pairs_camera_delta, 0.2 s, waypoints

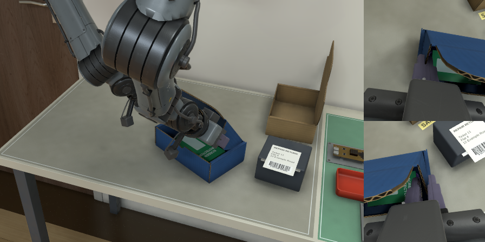R 96 47 1034, 50 31 81, 69 42 -59, 16. L -37 -37 1149, 50 31 80, 67 44 -59, 2. Base. Camera 1540, 3 -82 -57

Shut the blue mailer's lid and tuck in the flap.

R: position x=-5 y=-5 z=-9 | L: position x=+0 y=+0 z=+0 rotation rx=+0.1 ry=+0.0 rz=-0.2 grip=-2 | base forward=+0 left=+0 turn_left=+0.0
